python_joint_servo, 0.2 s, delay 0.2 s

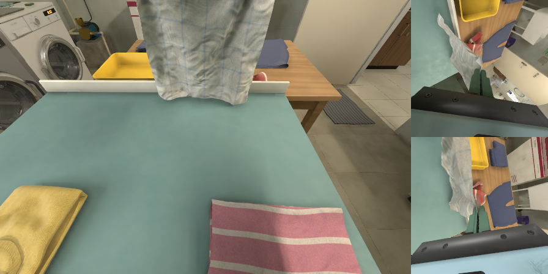R joints 150 25 -76 67 -91 80 -51, 696 -129 1117, 58 31 -75, 79 0 61, 2. L joints 133 22 -45 67 76 -89 111, 697 132 1117, 53 -50 -69, 72 -15 67, 2. Torso joints 251. Base. Head 0 48. Camera 239 0 1149, 67 0 -74, 0 -100 0
right.servo_j([2.610, 0.445, -1.325, 1.172, -1.583, 1.403, -0.895])
right.gripper.move(0.002)
left.servo_j([2.321, 0.386, -0.781, 1.176, 1.323, -1.559, 1.942])
left.gripper.move(0.002)
torso.move(0.251)
base.move(0.000, 0.000, 0.000)
head.move(0.001, 0.839)

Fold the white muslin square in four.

right.servo_j([2.583, 0.531, -1.333, 1.378, -1.582, 1.419, -0.766])
right.gripper.move(0.000)
left.servo_j([2.245, 0.468, -0.785, 1.393, 1.356, -1.583, 2.082])
left.gripper.move(0.000)
